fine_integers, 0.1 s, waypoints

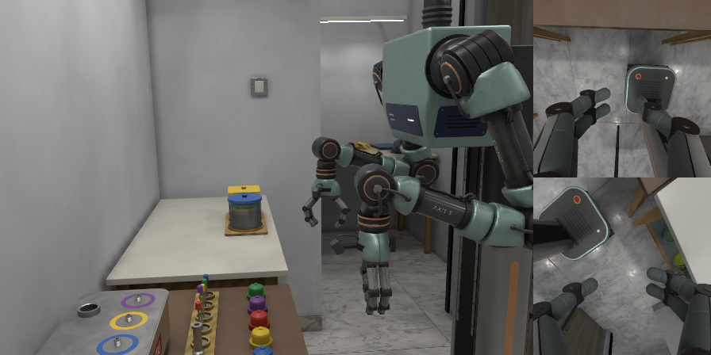R 263 -262 913, 0 0 -100, 87 -49 0, 60, tips 0 -39 137, 12 38 139, -12 38 139. L 261 258 912, 0 0 -100, 0 -100 0, 31, tips 0 24 146, 12 -23 147, -12 -23 147. Base. Camera 492 1085 1323, -4 -98 -19, -100 4 -3
26341,-26239,91301,27124,15780,42,5983,0,-3894,13734,1151,3799,13851,-1152,3799,13877,26050,25789,91210,31410,2,-17,3056,0,2446,14568,1152,-2320,14660,-1151,-2320,14660,0,0,0

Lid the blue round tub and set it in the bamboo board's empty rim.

26096,-25986,91148,27135,15790,30,6015,0,-3873,13769,1152,3851,13870,-1151,3866,13895,26131,25701,91200,31415,1,-15,2987,0,2519,14619,1151,-2315,14699,-1151,-2315,14699,9,-12,-1
